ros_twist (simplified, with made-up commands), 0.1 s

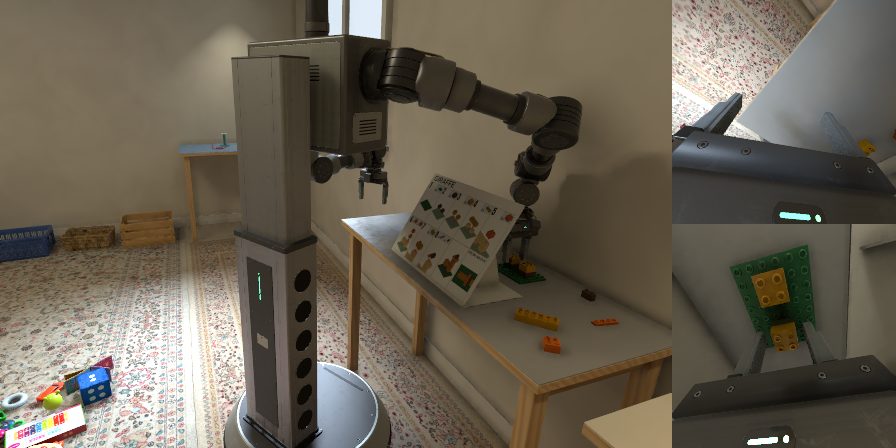R 465 -447 44, 0 0 -100, -86 51 0, 52. L 589 194 89, 0 0 -100, 0 -100 0, 110. Base. Camera -809 -823 551, 71 62 -32, 66 -75 1

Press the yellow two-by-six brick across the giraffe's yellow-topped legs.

right_twist: {linear: {x: -0.005, y: -0.006, z: 0.045}, angular: {x: 0.00, y: 0.00, z: 0.04}}
right_gripper: {position: 0.052}
left_twist: {linear: {x: 0.000, y: 0.000, z: 0.000}, angular: {x: 0.00, y: 0.00, z: 0.00}}
left_gripper: {position: 0.110}
cmd_vel: {linear: {x: 0.000, y: 0.000}, angular: {z: 0.00}}
